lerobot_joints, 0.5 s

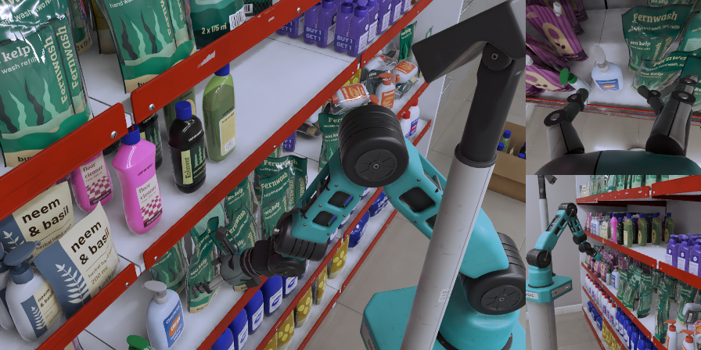R joints -77 36 127 18 -32 118, 227 514 250, 43 66 -61, 81 -59 -7, 66, tips 0 -42 121, 19 84 110, 0 39 123, -19 85 110. Camera -569 558 1188, 75 -16 -64, -20 -98 0
{"j1.pos": -76.8, "j2.pos": 36.2, "j3.pos": 127.2, "j4.pos": 18.4, "j5.pos": -32.4, "j6.pos": 117.5, "grip.pos": 63, "thumb_x.pos": 0.0, "thumb_y.pos": -41.9, "thumb_z.pos": 121.4, "index_x.pos": 19.3, "index_y.pos": 84.4, "index_z.pos": 110.1, "middle_x.pos": 0.0, "middle_y.pos": 39.2, "middle_z.pos": 123.1, "ring_x.pos": -19.3, "ring_y.pos": 84.7, "ring_z.pos": 109.8}

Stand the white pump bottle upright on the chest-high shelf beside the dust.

{"j1.pos": -86.2, "j2.pos": 51.2, "j3.pos": 114.0, "j4.pos": 32.9, "j5.pos": -25.0, "j6.pos": 132.0, "grip.pos": 63, "thumb_x.pos": 0.0, "thumb_y.pos": -41.1, "thumb_z.pos": 121.4, "index_x.pos": 19.3, "index_y.pos": 87.0, "index_z.pos": 107.6, "middle_x.pos": 0.0, "middle_y.pos": 39.9, "middle_z.pos": 123.1, "ring_x.pos": -19.3, "ring_y.pos": 86.7, "ring_z.pos": 108.4}
